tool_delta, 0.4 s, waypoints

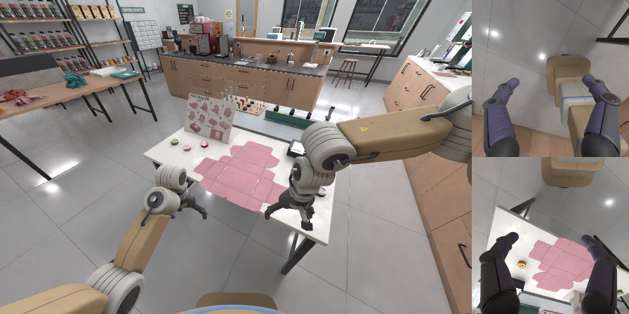R 165 488 245, 0 100 6, -100 0 2, 107, tips 0 -62 146, 0 61 147. L -184 583 294, 0 100 0, 100 0 -2, 107, tips 0 62 146, 0 -61 147. Base. Head 1 42. Camera 729, 0 68 74, 100 0 0

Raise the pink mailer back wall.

R471407480500487500473t500510500i500481500 L500501500500500500474t500490500i500518500
